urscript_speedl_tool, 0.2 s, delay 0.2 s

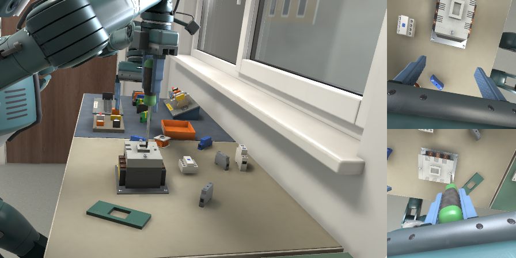R -77 142 750, 0 100 0, 60 0 -80, 29. L -131 242 932, 7 94 -33, -97 -1 -24, 93. Base. Camera 402, 4 29 96, 99 -12 0

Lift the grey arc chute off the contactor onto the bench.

speedl(in_tool([-0.049, 0.169, -0.002, 0.02, 0.00, 0.67]), a=5) # right
rq_move(255) # right
speedl(in_tool([0.198, -0.020, 0.097, 0.00, -0.56, -0.01]), a=5) # left
rq_move(34) # left
set_base([0.000, 0.000, 0.00])
